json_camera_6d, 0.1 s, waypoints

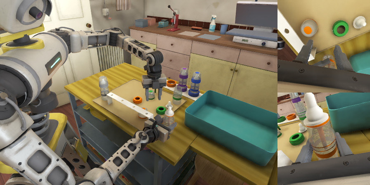R 143 140 810, 67 -23 70, 73 34 -59, 50. L 74 27 867, 2 85 52, 99 -9 11, 51. Base. Camera 603, -2 -85 -53
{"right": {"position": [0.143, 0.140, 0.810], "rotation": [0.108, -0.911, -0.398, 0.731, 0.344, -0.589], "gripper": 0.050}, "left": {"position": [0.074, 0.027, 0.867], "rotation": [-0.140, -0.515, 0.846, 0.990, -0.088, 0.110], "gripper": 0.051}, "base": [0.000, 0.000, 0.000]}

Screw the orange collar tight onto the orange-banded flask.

{"right": {"position": [0.144, 0.140, 0.810], "rotation": [0.103, -0.908, -0.406, 0.734, 0.345, -0.585], "gripper": 0.040}, "left": {"position": [0.025, 0.019, 0.957], "rotation": [-0.140, -0.513, 0.847, 0.990, -0.087, 0.110], "gripper": 0.065}, "base": [0.000, 0.000, 0.000]}
